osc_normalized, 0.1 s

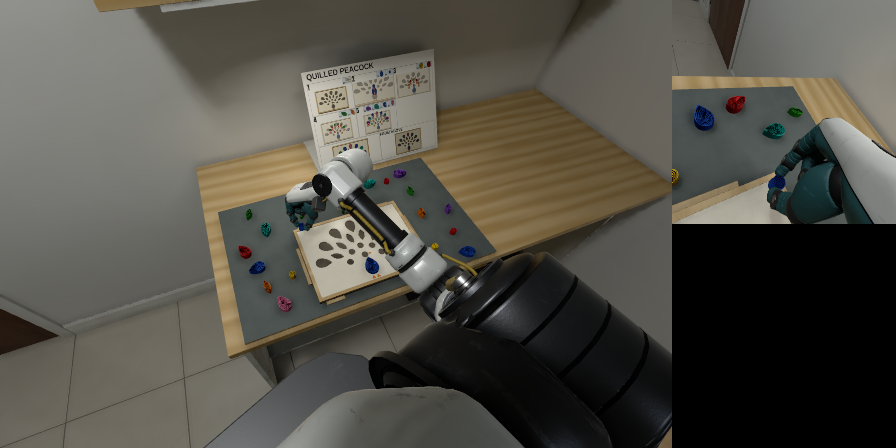R 468 -298 75, -6 15 -99, 92 40 0, 4, tips 15 32 124, 16 59 126, 7 44 68, -10 41 61, -21 40 55. Base. Head -40 52. Camera 56 -53 700, 45 -40 -80, -65 -76 1

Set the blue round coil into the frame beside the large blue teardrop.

[-0.149, -0.090, -0.003, 0.003, 0.003, 0.219, 1.00, 0.000, 0.000, 0.000, 0.000, 0.000, 0.000, 0.000, 0.000, 0.000, 0.000, 0.000, 0.000, 0.000, 0.000, 0.000, 0.000, 0.000, 0.000, 0.000, 0.000]
